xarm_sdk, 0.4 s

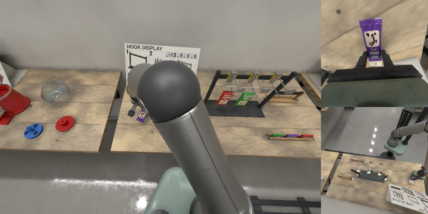R 330 465 56, 25 3 -97, -13 99 0, 42. Base. Camera -5 185 693, 49 28 -83, 49 -87 0
arm.set_servo_cartesian([330.1, 464.6, 56.0, 180.0, 14.8, -172.7])
arm.set_gripper_position(323)
base.move(0.0, 0.0, 0.0)

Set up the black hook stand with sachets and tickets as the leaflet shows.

arm.set_servo_cartesian([330.3, 464.8, 64.5, 180.0, 14.9, -172.7])
arm.set_gripper_position(306)
base.move(0.0, -0.1, 0.0)
